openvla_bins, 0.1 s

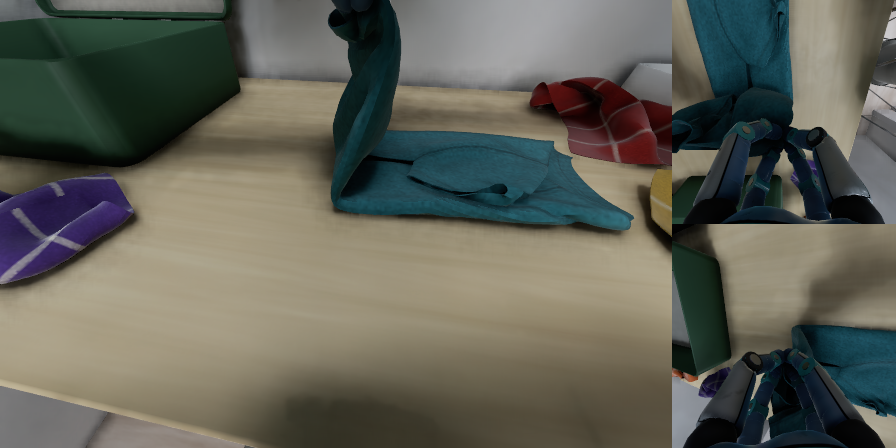R 38 -244 240, -36 48 80, 48 83 -29, 3, tips 0 -7 124, 7 0 126, 0 9 123, -8 0 125. L 10 -141 141, 0 71 71, 56 59 -59, 0, tips 0 6 122, 12 0 119, 0 -5 124, -4 0 122. Base. Head -8 45. Camera 965, 0 -71 -71

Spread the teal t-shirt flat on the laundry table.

122 128 128 129 126 126 0 128 128 128 128 128 128 128 128 128 128 128 128 124 128 128 128 126 126 0 128 128 128 128 128 128 128 128 128 128 128 128 129 129 124 128 128
